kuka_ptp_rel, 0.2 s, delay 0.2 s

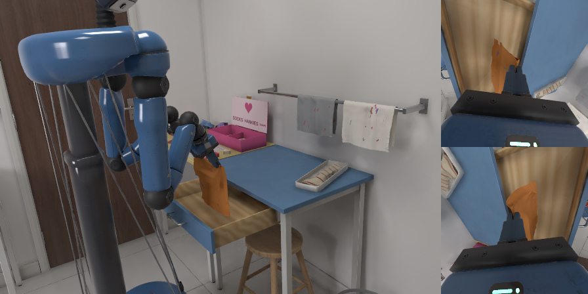R joints -35 -11 145 -16 -110 -64, 363 -90 945, 46 0 -89, -89 0 -46, 2. L joints -35 -11 145 -17 -110 -64, 363 89 945, 46 0 -89, 89 0 46, 2. Torso joints 646. Base. Camera -316 -1302 1431, 48 83 -29, 85 -52 -7

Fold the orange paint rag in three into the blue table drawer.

R: PTP_REL {A1 0.77, A2 -0.90, A3 -1.43, A4 1.01, A5 1.97, A6 0.34}
R: GRIP(3.0)
L: PTP_REL {A1 0.35, A2 -0.76, A3 -1.60, A4 0.64, A5 1.85, A6 0.71}
L: GRIP(3.2)
